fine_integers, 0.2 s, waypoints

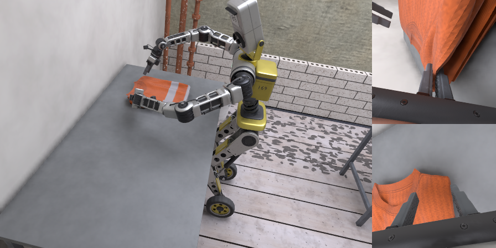R 646 -158 902, 38 24 -90, -1 -97 -26, 60. L 627 100 866, 37 -78 -50, 0 54 -84, 7. Base. Camera 165 1356 1778, 9 -77 -63, -98 -20 10
64576,-15759,90230,-28309,804,-5516,5986,62675,9983,86643,-2488,24573,-13364,659,0,0,0

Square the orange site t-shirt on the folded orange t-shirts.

64576,-15775,90202,-28354,589,-5502,5986,62718,9800,86276,-3005,23070,-16107,575,-21,0,0
